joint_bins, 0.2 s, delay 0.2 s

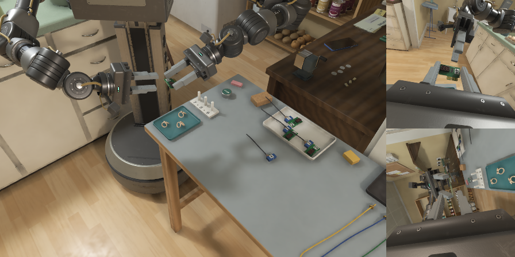R joints 71 -2 -66 62 -61 37 -53, 479 192 1023, -48 84 -25, 12 -22 -97, 32. L joints 12 71 -17 133 -30 2 -107, 457 247 1018, 52 -79 -33, -83 -55 1, 49. Torso joints 721. Camera 1165 385 1572, -68 -8 -73, -10 99 -1

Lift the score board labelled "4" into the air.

128 128 128 128 128 128 128 74 129 128 128 129 127 127 129 91 128
